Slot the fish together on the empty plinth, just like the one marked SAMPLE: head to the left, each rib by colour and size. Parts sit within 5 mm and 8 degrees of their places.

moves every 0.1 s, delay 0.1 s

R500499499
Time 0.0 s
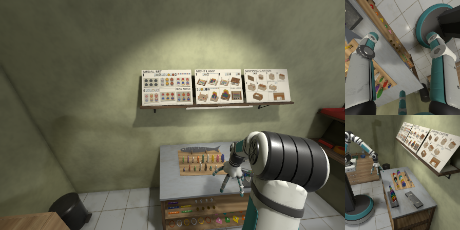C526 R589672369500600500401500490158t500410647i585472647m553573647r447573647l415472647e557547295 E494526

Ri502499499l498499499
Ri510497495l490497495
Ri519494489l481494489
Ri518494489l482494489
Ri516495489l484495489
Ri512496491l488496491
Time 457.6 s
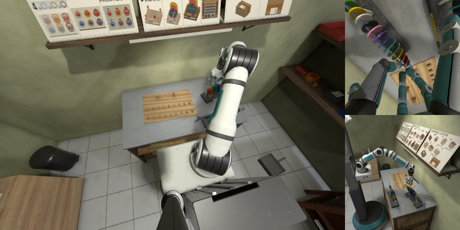C559 R585673429498600496407496464013t500485647i612464630m509512647r491512647l387463629e560566343 E486559

R496489496t500497500m502503500r498503500
R491480492t500494500m504506500r496506500
R481478485t500490500m506508500r494508500
R472482478t500489500m506510500r493510500
R466487473t500489500m507510500r493510500
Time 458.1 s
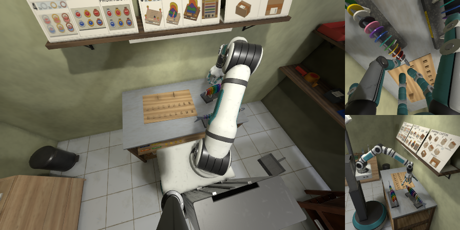C559 R578665423498600496407497464031t500476647i612463629m514519646r486519647l387463629e555557337 E486559

R463491470t500489500m507510500r493510500
R462495469t500490500m507509500r494509500
R463497470
R466498472
R471499476
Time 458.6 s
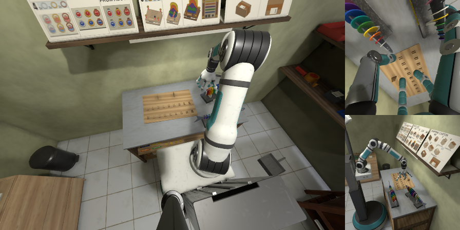C559 R558662407498600496407497464058t500463647i612463629m522530646r478530647l387463629e546544325 E486559

R478499481
R485499487
R492499493
hold
hold
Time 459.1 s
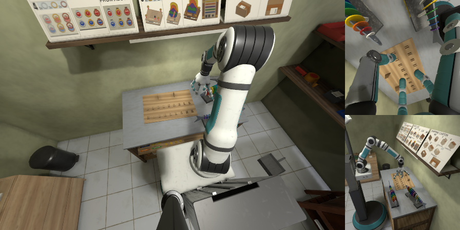C559 R550662401498600496407497464059t500462647i612463629m522531646r478530647l387463629e543541321 E486559

hold
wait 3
R501500499
hold
hold
hold
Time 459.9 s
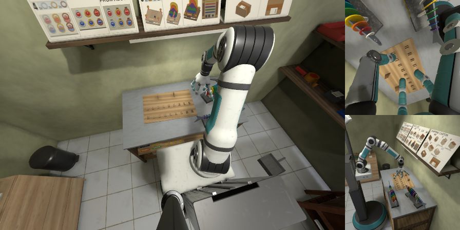C559 R551663401498600496407496464059t500462647i612463629m522531646r478530647l387463629e543542321 E486559

hold
hold
hold
hold
hold
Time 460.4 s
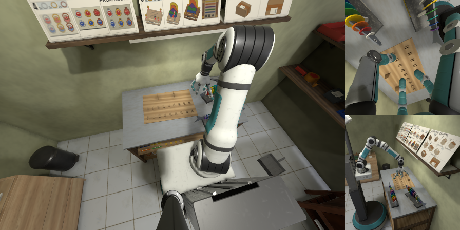C559 R551663401498600496407496464059t500462647i612463629m522531646r478530647l387463629e543542321 E486559

hold
hold
hold
hold
hold
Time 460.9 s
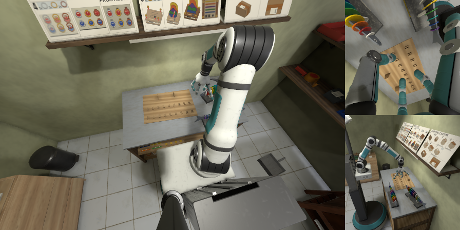C559 R551663401498600496407496464059t500462647i612463629m522531646r478530647l387463629e543542321 E486559

done
